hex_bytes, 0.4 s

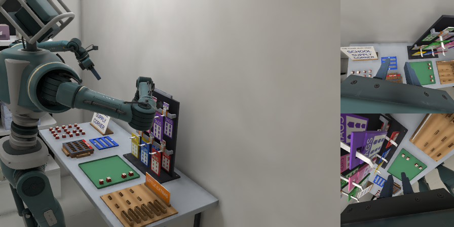R -105 563 1434, -10 95 28, -16 26 -95, 22. L -370 451 1793, 54 82 19, 34 0 -94, 40. Base. Camera 866, 2 34 94, 100 -7 0

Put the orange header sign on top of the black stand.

9979EC915882618B14CC2800800800800800800A3D800800800
